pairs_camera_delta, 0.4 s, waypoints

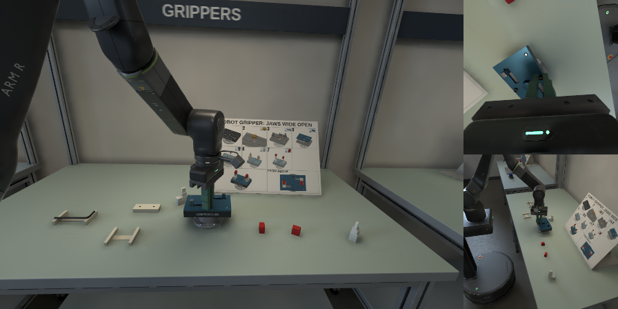R -67 139 587, -4 95 32, -37 28 -89, 9. Base. Camera 396, 4 -95 -32

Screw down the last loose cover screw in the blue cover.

position x=+0 y=+0 z=+0 rotation rx=-2.0 ry=+46.8 rz=+15.5 grip=-9 | base forward=+0 left=+0 turn_left=+0.0
